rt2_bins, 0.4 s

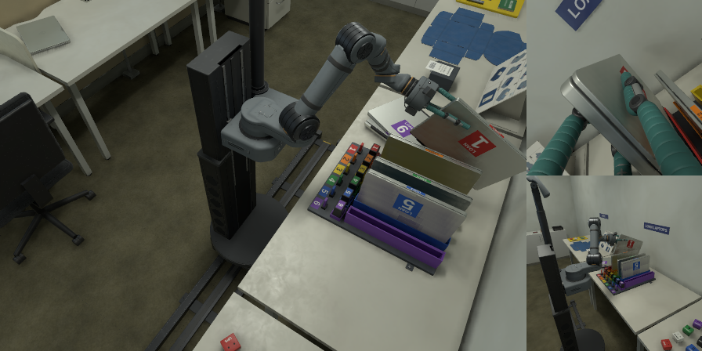R 675 269 347, 98 -2 -22, -2 -100 0, 31. Base. Camera 583 -812 1192, -32 52 -79, 85 53 0

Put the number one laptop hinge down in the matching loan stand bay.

0 132 128 114 131 127 130 254 128 128 128
